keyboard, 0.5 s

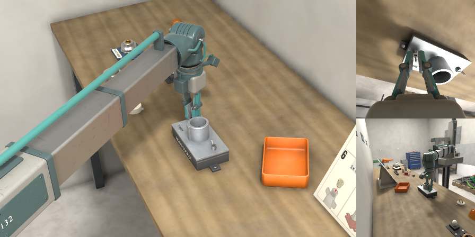R -27 904 1305, 0 100 0, 75 0 -66, 11. Base. Camera 971, -4 57 82, 100 7 0

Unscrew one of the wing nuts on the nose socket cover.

> r14 e51 z9
